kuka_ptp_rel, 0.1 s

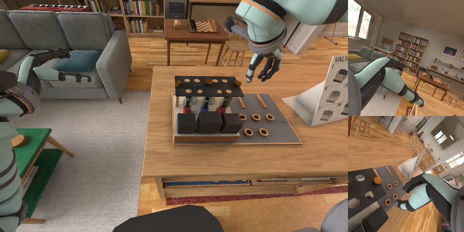R joints 142 78 -120 118 -130 127 -91, 437 -321 276, 0 -1 -100, 15 -99 1, 30, tips 13 21 103, 18 62 105, 4 64 105. L joints 38 32 -1 144 49 -96 123, 490 150 325, 59 -75 -30, -81 -53 -25, 81, tips 13 10 103, 18 -89 104, 3 -89 105. Torso joints 216. Base. Camera 155 -16 512, 61 -14 -78, -19 -98 3

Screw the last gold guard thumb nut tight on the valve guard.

R: PTP_REL {A1 -2.54, A2 -0.54, A3 0.57, A4 -1.66, A5 -0.64, A6 -3.85, A7 -0.56}
R: GRIP(28.2)
R: SET_thumb({thumb_x -0.8, thumb_y -11.3, thumb_z 2.1})
R: SET_index({index_x 0.0, index_y 5.9, index_z 1.7})
R: SET_middle({middle_x 0.0, middle_y 2.1, middle_z 1.6})
L: PTP_REL {A1 0.00, A2 0.01, A3 0.02, A4 0.07, A5 0.03, A6 -0.06, A7 0.04}
